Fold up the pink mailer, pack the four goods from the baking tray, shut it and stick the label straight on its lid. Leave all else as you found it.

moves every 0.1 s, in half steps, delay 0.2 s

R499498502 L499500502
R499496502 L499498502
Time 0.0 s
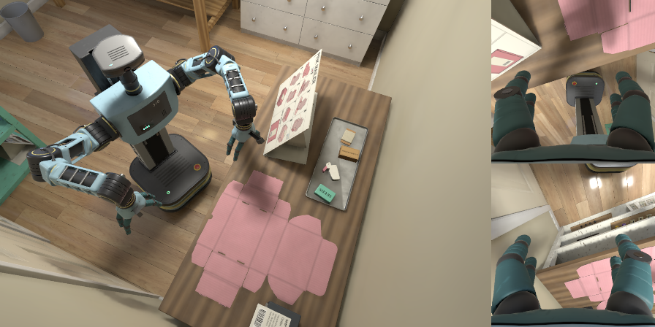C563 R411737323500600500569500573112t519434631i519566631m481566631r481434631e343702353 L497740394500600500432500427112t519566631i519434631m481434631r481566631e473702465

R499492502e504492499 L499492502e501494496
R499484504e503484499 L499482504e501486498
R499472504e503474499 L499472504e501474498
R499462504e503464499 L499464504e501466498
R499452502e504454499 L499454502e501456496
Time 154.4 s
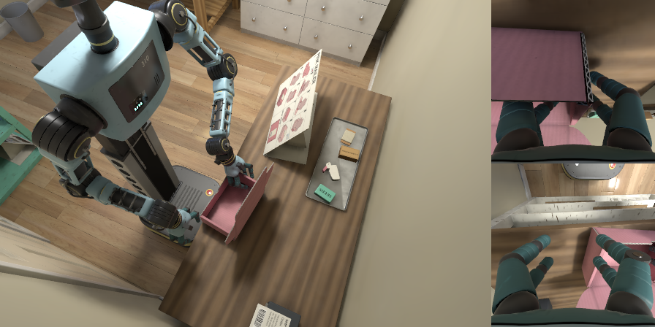C563 R448755317517598508539486591061t518462631i519539631m481538631r481461631e369709342 L499772370545586477546499589039t518528631i519473631m481473631r481528631e476702456

L498444499t500513500i500486500m500486500r500514500
L496416501t500512500
L495396503500498500500i500492500
L495402503
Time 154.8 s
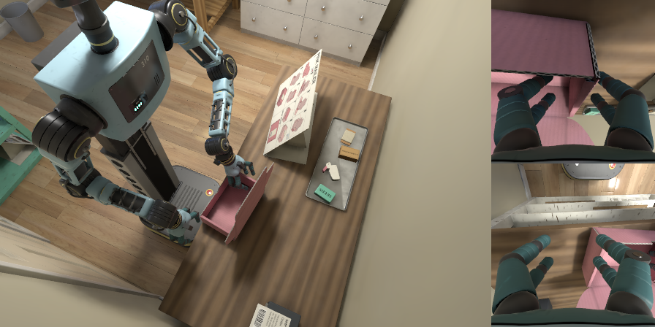C563 R449755316517598508539486591061t518462631i519539631m481538631r481461631e369709342 L499766369546586479541500591060t518539631i519463631m481462631r481538631e476702455

L497432503
hold
hold
L497496501
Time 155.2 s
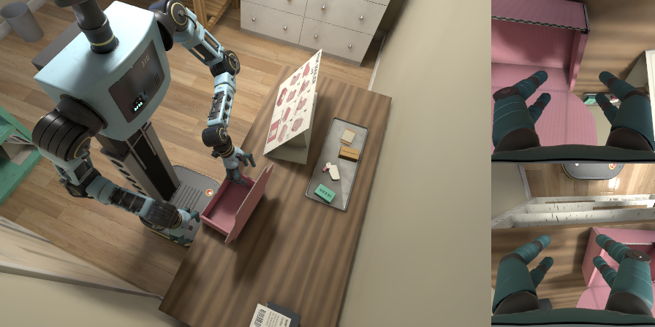C563 R448755317517598508539486591061t518462631i519539631m481538631r481461631e369709342 L499752370546586480540500592069t518543631i519458631m481457631r481543631e479700457

hold
L497496503t500503500i500496500m500497500r500503500
L486474512
L471444527i500497500m500497500r500503500
L457418539e510488530
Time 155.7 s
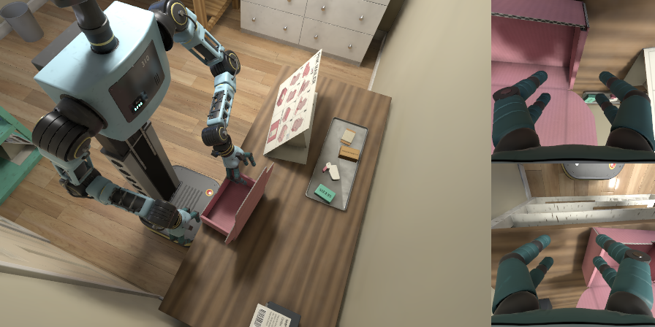C563 R449755317517598508539486591061t518462631i519539631m481538631r481461631e369709342 L498752370546586480540500592070t518544631i519457631m481457631r481543631e479700457

L450408545
L461428538
L476456524
hold
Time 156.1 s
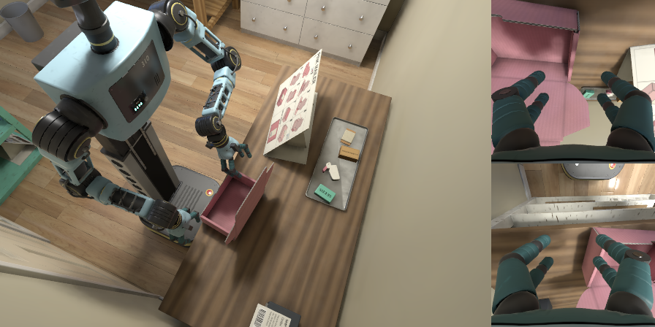C563 R448755317517598508539486591061t518462631i519539631m481538631r481461631e369709342 L493741375546586479540500592075t518546631i519454631m481454631r481546631e480698461

hold
hold
hold
R497498501 L499500502
